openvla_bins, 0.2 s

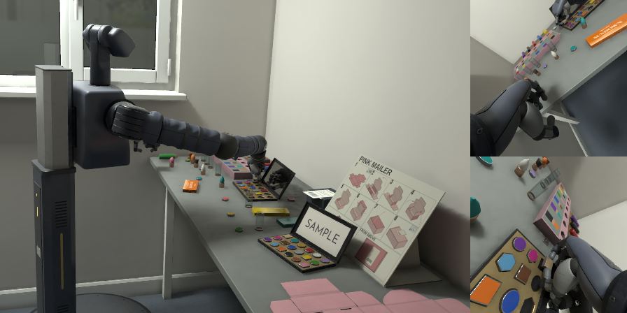R 94 103 2238, 23 91 34, -26 -28 92, 11, tips 17 29 107, 18 64 108, 6 44 70, -9 41 63, -21 39 56. L -399 -16 2338, -4 96 29, -97 3 -25, 22, tips 16 -21 106, 17 -72 108, 6 -43 74, -9 -40 66, -21 -39 59. Base. Camera 659, 6 -97 -24

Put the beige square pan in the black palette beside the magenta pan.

129 129 129 128 128 128 22 128 128 128 128 128 128 128 128 128 128 128 128 128 128 128 128 128 128 128 128 128 58 128 128 128 128 128 128 128 128 128 128 128 128 128 128 128 128 128 128
